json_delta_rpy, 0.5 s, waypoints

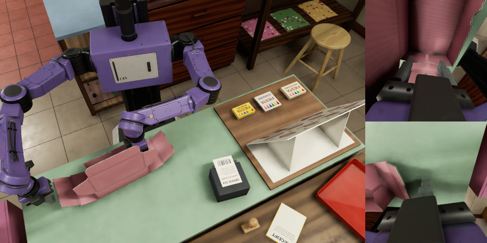R 603 -377 40, -4 14 -99, 30 -94 -15, 0. L 497 -32 75, 1 0 -100, -96 -29 -1, 66. Base. Camera 1047 30 1031, -57 11 -82, 20 98 -1

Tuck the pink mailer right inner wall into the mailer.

{"right": {"position": {"x": -10.5, "y": 43.4, "z": 56.4}, "rotation": {"roll": 10.9, "pitch": 4.0, "yaw": 1.0}}, "left": {"position": {"x": 2.4, "y": 1.1, "z": -9.2}, "rotation": {"roll": -0.1, "pitch": 0.8, "yaw": 0.0}}, "base": {"forward": -0.1, "left": 0.0, "turn_left": 0.0}}
